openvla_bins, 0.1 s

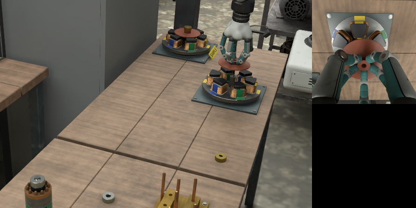R 284 -160 1812, -7 88 47, -95 8 -29, 24, tips 0 -21 145, 20 -7 144, 12 15 144, -11 16 144, -19 -7 144. Base. Camera 1707, 6 -88 -47

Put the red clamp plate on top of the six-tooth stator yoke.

129 129 131 128 129 129 15 128 128 128 128 128 128 128 128 128 128 128 128 128 128 128 128 128 128
